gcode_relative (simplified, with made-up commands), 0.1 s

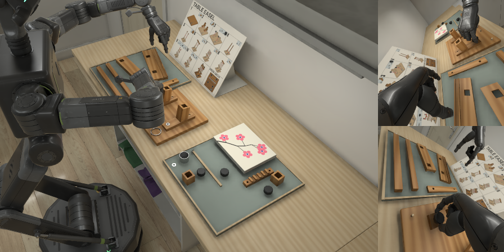R 400 71 924, 1 0 -100, 47 88 0, 8, tips 1 30 124, 28 61 125, 7 45 70, -10 41 62, -22 41 56. L 505 343 1013, 0 0 -100, -50 87 0, 56, tips 15 2 124, 15 -95 125, 6 -44 74, -10 -40 66, -22 -39 60. Base. Camera 237 -1059 1887, 20 68 -70, 96 -28 0

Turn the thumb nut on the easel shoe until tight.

T1 G91 G1 X0.0 Y0.0 Z0.0 A0.0 B0.0 C0.0 S11.5
T1 M100 (thumb) -1.5 -1.8 0.0
T1 M100 (index) 1.3 1.1 0.0
T2 G91 G1 X0.0 Y0.0 Z0.0 A0.0 B0.0 C0.0 S56.0
